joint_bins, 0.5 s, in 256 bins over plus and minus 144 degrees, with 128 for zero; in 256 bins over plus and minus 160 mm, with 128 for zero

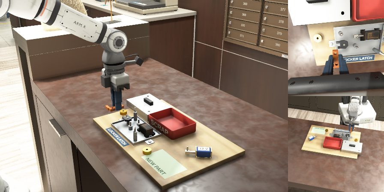R joints 22 13 108 -1 60 2, 488 -175 84, -1 -1 -100, -40 -91 1, 13. Torso joints 370. Camera -272 -832 560, 74 53 -40, 57 -82 -2

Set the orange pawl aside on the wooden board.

125 130 133 128 121 130 1 128
